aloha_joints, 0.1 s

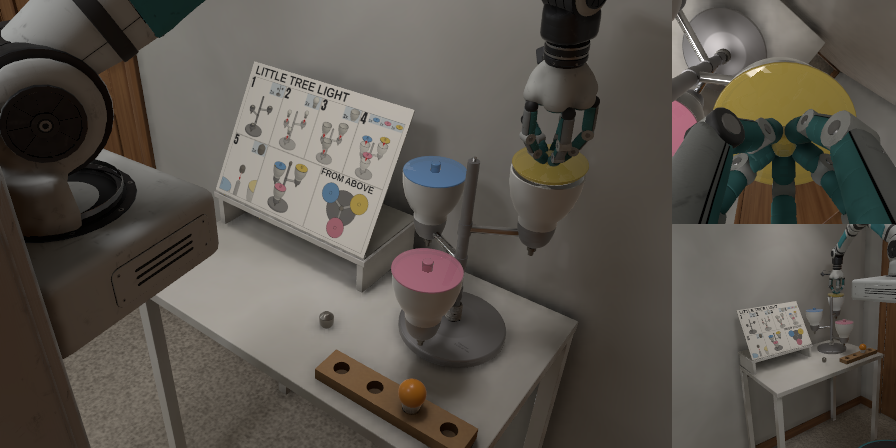R joints 26 52 67 0 55 84, 689 -306 385, 8 -4 -100, -34 -94 1, 12, tips 0 -15 146, 14 -5 146, 8 11 146, -8 10 146, -13 -5 146. Torso joints 870. Base. Camera -235 -526 845, 69 46 -55, 56 -83 0
[0.455, 0.914, 1.173, 0.004, 0.965, 1.460, 0.08, 0.000, -0.015, 0.146, 0.014, -0.005, 0.146, 0.008, 0.011, 0.146, -0.008, 0.010, 0.146, -0.013, -0.005, 0.146, 0.870, 0.000, 0.000, 0.000]

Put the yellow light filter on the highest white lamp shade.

[0.454, 0.914, 1.186, 0.003, 0.950, 1.460, 0.00, 0.000, -0.008, 0.142, 0.003, -0.001, 0.139, 0.002, 0.002, 0.140, 0.000, 0.000, 0.139, 0.000, -0.002, 0.138, 0.870, 0.000, 0.000, 0.000]
